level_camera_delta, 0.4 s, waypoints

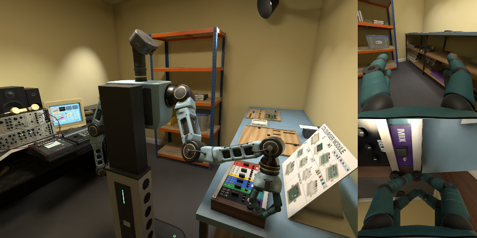R 274 474 493, -13 97 -22, 87 0 -49, 14, tips 18 -16 131, 19 14 130, -19 5 127, -19 -5 127. L -365 669 1218, 85 -10 51, 51 -4 -86, 112, tips 19 66 131, 19 -66 131, -19 -66 131, -19 66 131. Base. Camera 1401, -1 28 96, 100 2 0

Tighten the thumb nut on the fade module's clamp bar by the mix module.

R499499501500513500486t500522490i500470482m500479487r500521487 L500500500 B500500500
